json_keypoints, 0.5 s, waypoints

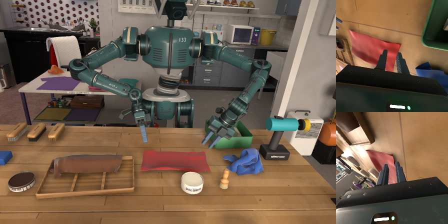R 473 -104 48, 58 26 -77, -80 0 -60, 19. L 506 169 60, -2 -48 -88, 6 88 -48, 26. Base. Camera 1352 -60 604, -90 5 -43, 3 100 6
{"right": {"points": [403.7, -134.8, 140.5, 488.8, -103.8, 59.4, 457.4, -103.8, 35.9]}, "left": {"points": [508.7, 226.5, 165.2, 507.9, 189.3, 48.9, 505.1, 149.4, 70.6]}, "base": [0.0, 0.0, 0.000]}

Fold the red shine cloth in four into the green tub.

{"right": {"points": [403.6, -157.8, 216.5, 471.7, -136.6, 117.7, 433.3, -136.8, 100.2]}, "left": {"points": [506.4, 178.8, 219.6, 508.7, 175.1, 95.9, 507.1, 116.6, 112.5]}, "base": [0.0, -0.3, 0.000]}
